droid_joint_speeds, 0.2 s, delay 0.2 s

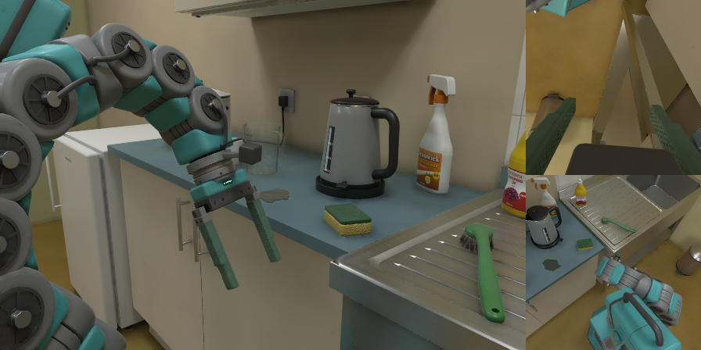R joints -37 -10 -3 27 -22 35 -78, 247 -22 784, 20 -41 -89, 95 30 8, 80. Torso joints 168. Camera -26 -517 1081, 49 83 -27, 86 -50 0

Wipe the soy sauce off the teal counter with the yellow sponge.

[0.36, 0.13, 0.34, -0.24, -0.02, 0.04, 0.26, 0.00, 0.000]
